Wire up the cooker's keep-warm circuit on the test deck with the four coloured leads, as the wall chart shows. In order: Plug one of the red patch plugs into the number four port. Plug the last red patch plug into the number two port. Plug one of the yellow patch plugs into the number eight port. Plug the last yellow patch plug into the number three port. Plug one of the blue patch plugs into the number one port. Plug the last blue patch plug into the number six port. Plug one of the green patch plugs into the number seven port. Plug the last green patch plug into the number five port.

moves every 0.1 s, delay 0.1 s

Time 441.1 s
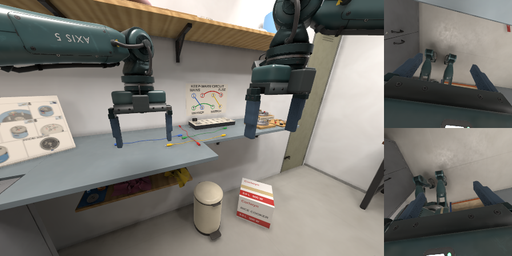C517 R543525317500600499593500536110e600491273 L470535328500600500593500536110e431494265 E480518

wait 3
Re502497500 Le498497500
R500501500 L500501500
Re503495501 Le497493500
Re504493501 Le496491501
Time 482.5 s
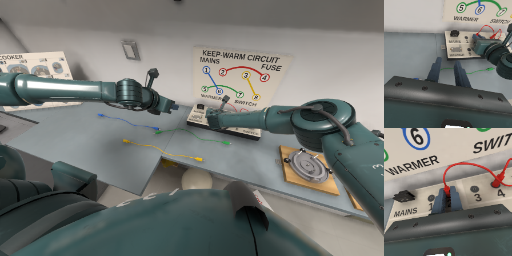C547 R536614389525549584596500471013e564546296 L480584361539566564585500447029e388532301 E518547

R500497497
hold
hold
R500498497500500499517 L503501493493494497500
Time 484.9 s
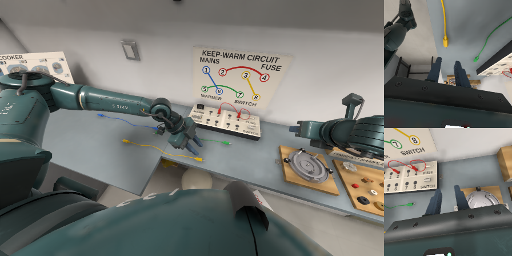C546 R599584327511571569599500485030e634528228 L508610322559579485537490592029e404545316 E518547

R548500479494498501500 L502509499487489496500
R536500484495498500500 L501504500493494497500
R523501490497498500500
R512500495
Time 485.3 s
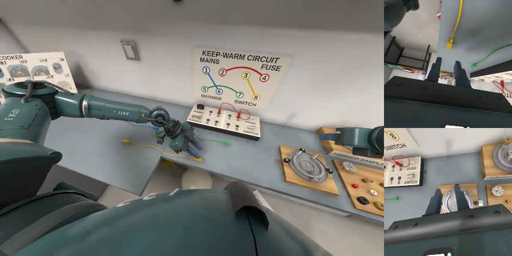C546 R615585320507576565599500488030e635533213 L508613322565574482526500597029e403548315 E518547

R504500499499500500500
hold
hold
L500510499500500500494
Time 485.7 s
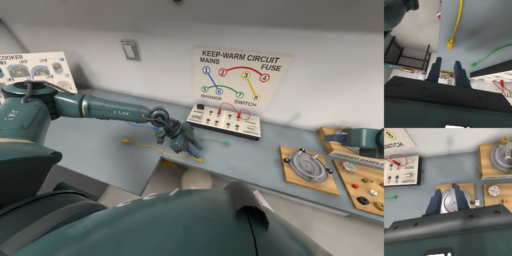C546 R616585319507576564599500488030e635533213 L508613321565574482526500596029e403548315 E518547

L500519498
L500524498
L501523499500499501500
L500518500
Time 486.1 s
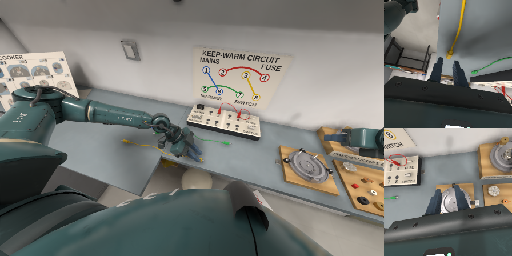C546 R616585319508576564599500488030e635533213 L508622321564574483526500597023e405552316 E518547

L500512500
L500506500
L500505500
hold
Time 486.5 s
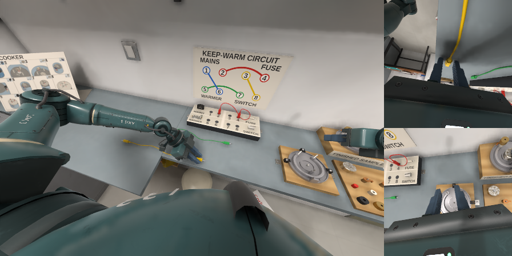C546 R616585320508576564599500488030e635533213 L508624321565574483526500597023e405553316 E518547

hold
L500505500500500501477
hold
hold
hold
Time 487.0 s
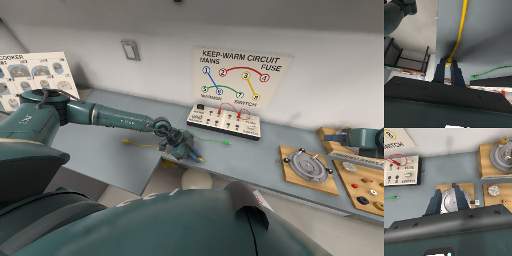C546 R616585320508576564599500488030e635533213 L508624321565574483526500597013e405553316 E518547

hold
hold
L500499501507505503500
L501493502514511505500
R500500500 L505483504517516507500e512481511
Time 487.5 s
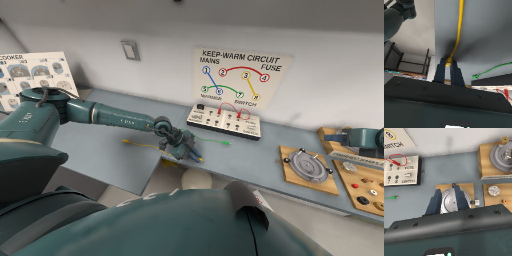C546 R616585319507577564599500488030e635533213 L508623321560579486534491594012e407551317 E518547

L510476506519518508500e518477514
L515476510521518508500e525478515
L519479512521517508500e529479515
L522482514521518508500e534480515
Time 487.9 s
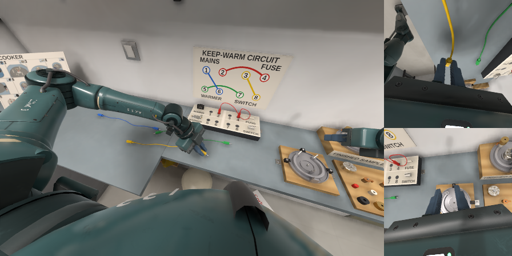C546 R616585319508576564599500488030e635533213 L514613325547588497559471575012e417541324 E518547

L524485515521518507500e535483512
Re500500500 L525488516520517507500e537484510
L525489517520517508500
L526491519521518508500
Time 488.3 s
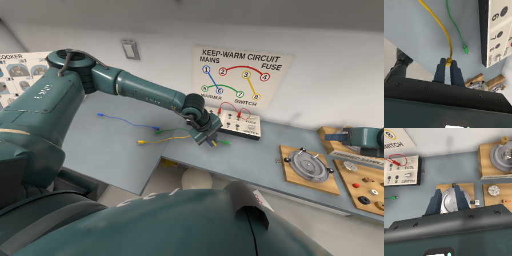C546 R616584319508576564599500488030e635533213 L525607333537592514581461544012e433534329 E518547

L527494520521518508500
L527495521521518507500
L526496521521518507500
L526498522520518508500
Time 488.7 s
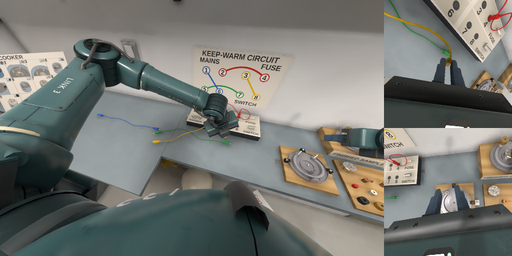C546 R616585319508577564599500488030e635533213 L537605342532588534593463507012e449530330 E518547

L526499523520517508500
L525500524521517507500
L524501525521518507500
L522503524521518508500e523500495
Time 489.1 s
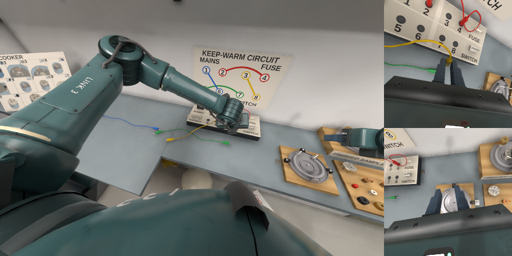C546 R616585319508576564599500488030e635533213 L548605353533579552594479472012e462529328 E518547

L519504523520518507500e522501495
L516503520517515506500
L512503516512511505500
L508503511507506502500
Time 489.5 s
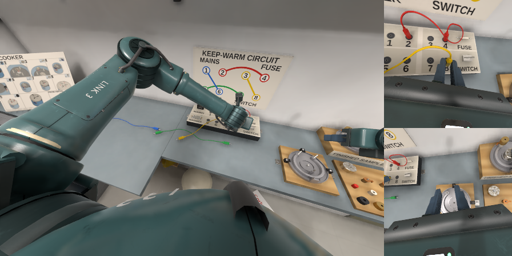C546 R616585319508576564599500488030e635533213 L556607362539568563585499448012e470530327 E518547

L504502508
L502501504
hold
hold
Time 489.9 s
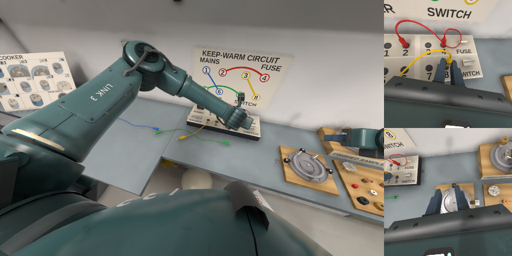C546 R616585319507576564599500488030e635533213 L557607364540566563585500447012e471531326 E518547

hold
L500504500
L500507501
L500509501
L500508500
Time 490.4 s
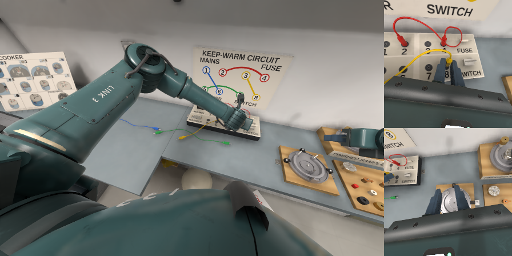C546 R616585319507576564599500488030e635533213 L557610364540566563585500447012e471533326 E518547

L500508500
L499508500
L499506500
L499504500499500501500
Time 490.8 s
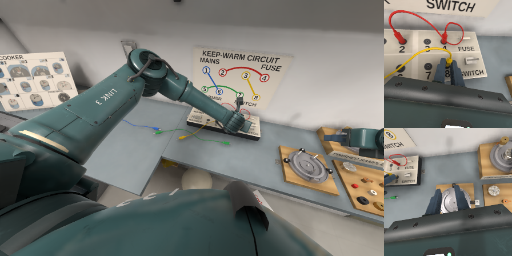C546 R616585319508576564599500488030e635533213 L557612365540566564585500447012e472535327 E518547

hold
hold
L499509500
L499514500499500501500
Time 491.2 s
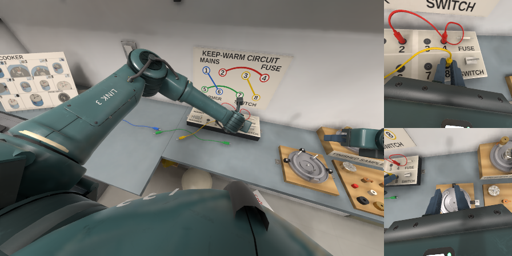C546 R616585319508576564599500488030e635533213 L557613365540566563585500447012e472535327 E518547

L499515500498500502500
L499519500
hold
hold
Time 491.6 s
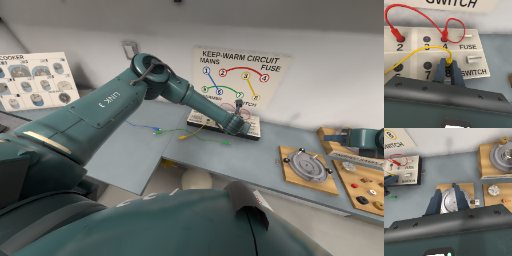C546 R616585320508576564599500488030e635533214 L557615365540566564585501447012e473537327 E518547

L499509500
L499503500498500501500
L499500500499500501500
L499498499
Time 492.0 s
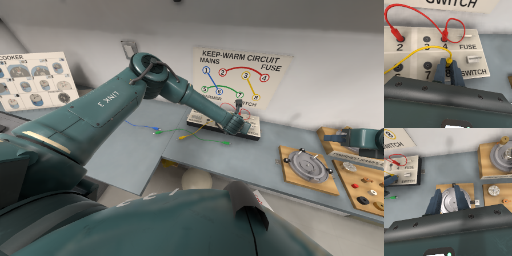C546 R616585319507577564599500488030e635533213 L557614364540566563585500447012e472536326 E518547

L499498499500500500500
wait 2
L499498499500500500517
L499497498
L494490492
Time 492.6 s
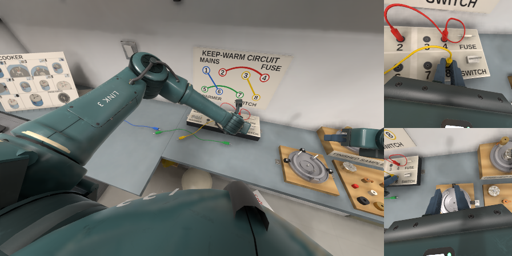C546 R616585319507576564599500488030e635533213 L557614364540566563585500447018e472536326 E518547

R498500500499501500500 L490483485
R486501504496504503500 L486476479
R471502508493507507500 L482471474
R457503511490510509500 L477465473499499501500
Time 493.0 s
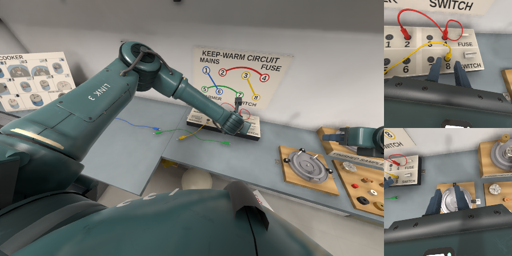C546 R611585321507579560599503484030e635530220 L552605357540566563584500446029e465527328 E518547

R448504513489511510500e492477555 L471460475
R445505515489511511500e487477557 L463459485498498501500
R445505515488512512500e482481557 L455463496498498501500e455465493
R444505515488512512500e478487555 L450468505498499501500
